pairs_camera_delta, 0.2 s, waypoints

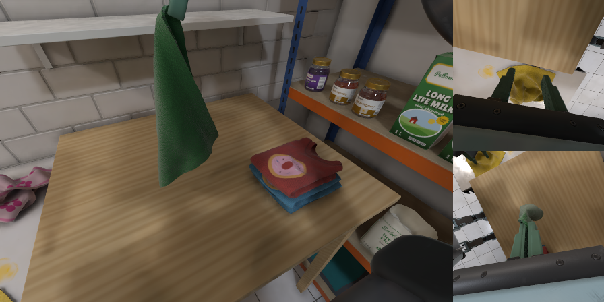R -63 -186 255, -39 74 55, -25 -66 71, 2. L -319 147 248, 0 76 65, 47 57 -67, 45. Base. Head -26 40. Camera 1252, 0 -77 -64

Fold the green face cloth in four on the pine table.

R: position x=-27 y=+24 z=-25 rotation rx=-4.1 ry=-11.2 rz=-1.1 grip=-2 | L: position x=+0 y=+0 z=+1 rotation rx=+0.0 ry=+0.5 rz=+0.5 | base forward=+0 left=+0 turn_left=+0.0 | head pan=+0.2 tilt=+0.1
